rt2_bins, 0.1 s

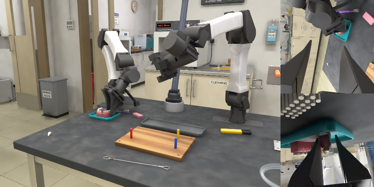R 231 -233 22, 64 -31 -70, 43 90 -1, 27. L 245 -11 230, -28 -87 -41, 4 42 -91, 52. Camera 1102 282 348, -90 -38 -23, -39 92 0

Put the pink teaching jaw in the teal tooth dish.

0 126 126 130 126 130 128 145 128 128 128 128 128 128 77
